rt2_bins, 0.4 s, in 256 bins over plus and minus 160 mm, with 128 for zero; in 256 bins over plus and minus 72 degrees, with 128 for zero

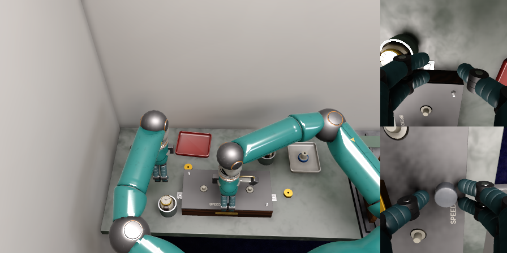R 443 84 871, 0 1 -100, -87 49 1, 32, tips 0 -25 145, 12 24 146, -12 24 146. L 604 223 912, 0 0 -100, 87 -49 0, 31, tips 0 24 145, 12 -24 147, -12 -23 146. Base. Camera -27 391 1963, 56 -24 -79, -45 -89 -4

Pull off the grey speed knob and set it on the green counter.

0 128 128 128 128 128 128 204 128 131 128 128 126 128 128 125 128 128 128 128 128 128 128 191 128 128 128 128 128 128 128 128 128 128 128 128
